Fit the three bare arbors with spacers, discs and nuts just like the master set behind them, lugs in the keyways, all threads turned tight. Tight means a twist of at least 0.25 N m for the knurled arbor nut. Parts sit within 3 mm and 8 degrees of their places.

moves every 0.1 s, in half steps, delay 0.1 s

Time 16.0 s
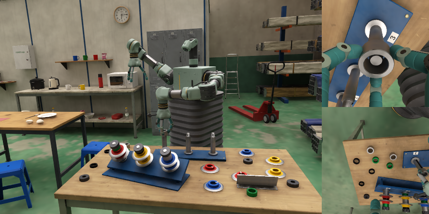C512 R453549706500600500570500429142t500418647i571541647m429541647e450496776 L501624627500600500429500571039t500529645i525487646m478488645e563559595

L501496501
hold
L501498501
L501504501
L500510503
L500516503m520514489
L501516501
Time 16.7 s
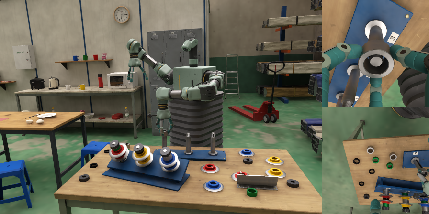C512 R453549706500600500570500429142t500418647i571541647m429541647e450496776 L501625627500600500429500571039t500529645i525487646m478488645e563559595

L503512500
hold
hold
hold
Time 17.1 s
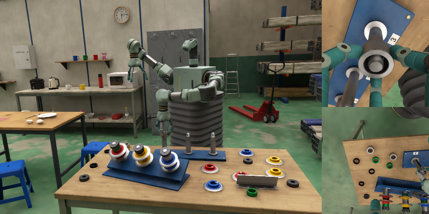C512 R453549706500600500570500429142t500418647i571541647m429541647e450496776 L501628627500600500429500571039t500529645i525487646m478488645e563561595

hold
L501514501
L501538501
L501570501
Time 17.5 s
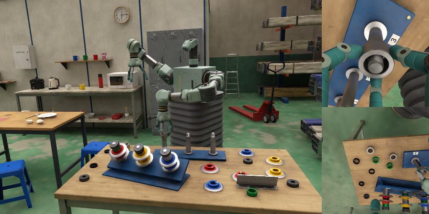C512 R453549706500600500570500429142t500418647i571541647m429541647e450496776 L501629627500600500429500571039t500529645i525487645m478488645e563561595

L500592500
L501590501
L501576501t500480491i478519486m515511493
L501548501t500493498i492507497m505504498
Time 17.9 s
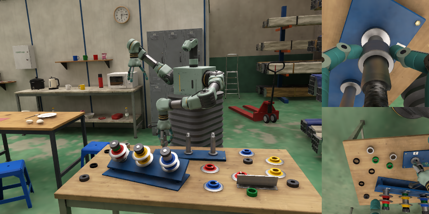C512 R453549706500600500570500429142t500418647i571541647m429541647e450496776 L501644627500600500429500571039t500529645i525487645m477488645e563569596

L501524501t500501500i501500500m499500500
Lt500502500i502499500m499499500
L501502501t500503500i503499500m498499500
Lt500504500i503499500m498498500
